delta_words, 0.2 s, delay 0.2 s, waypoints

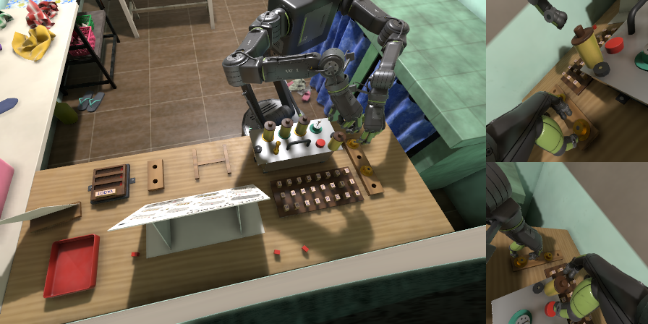R 340 621 483, -1 100 -1, 77 0 -63, 55, tips 15 12 124, 24 82 126, 6 82 125, -10 40 66, -21 39 59. L 482 763 532, 0 100 0, 4 0 100, 35, tips 15 -22 124, 24 -72 126, 7 -72 125, -10 -40 66, -21 -39 59. Base. Camera 1645, 1 88 47, 100 -1 0

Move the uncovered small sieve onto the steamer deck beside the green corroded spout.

R left 42 down 32 away 63 tipaway 0 open 1t500500500i500500500m500500500r500500500l499500499 L left 1 tipaway 0 open 1t500500500i500500500m500500500r500500500l500500501
